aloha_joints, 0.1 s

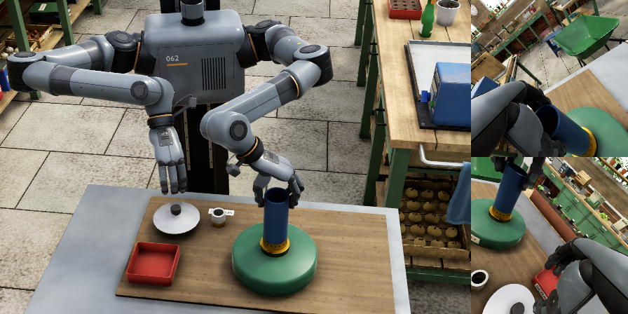R joints 83 73 -66 120 -110 73 -117, 500 -86 189, 2 0 -100, 99 13 2, 52, tips 17 13 123, 27 81 125, 6 81 124, -16 81 121. L joints 98 39 -84 77 81 -115 138, 648 140 223, -1 0 -100, -8 -100 0, 51, tips 18 -14 123, 27 -81 125, 6 -81 124, -15 -75 121. Torso joints 600. Base. Camera 1660 -71 1143, -79 9 -61, 12 99 -1
[1.705, 0.674, -1.459, 1.343, 1.412, -2.007, 2.403, 0.53, 0.018, -0.014, 0.123, 0.027, -0.081, 0.125, 0.006, -0.081, 0.124, -0.015, -0.075, 0.121, 1.450, 1.273, -1.154, 2.093, -1.920, 1.276, -2.048, 0.54, 0.017, 0.013, 0.123, 0.027, 0.081, 0.125, 0.006, 0.081, 0.124, -0.016, 0.081, 0.121, 0.600, 0.000, 0.000, 0.000]

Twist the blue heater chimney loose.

[1.701, 0.672, -1.462, 1.335, 1.411, -2.002, 2.399, 0.38, 0.021, -0.039, 0.118, 0.026, -0.067, 0.123, 0.006, -0.070, 0.122, -0.015, -0.075, 0.121, 1.450, 1.267, -1.156, 2.086, -1.921, 1.276, -2.050, 0.54, 0.017, 0.012, 0.123, 0.026, 0.081, 0.125, 0.006, 0.081, 0.124, -0.016, 0.081, 0.121, 0.600, 0.000, 0.000, 0.000]
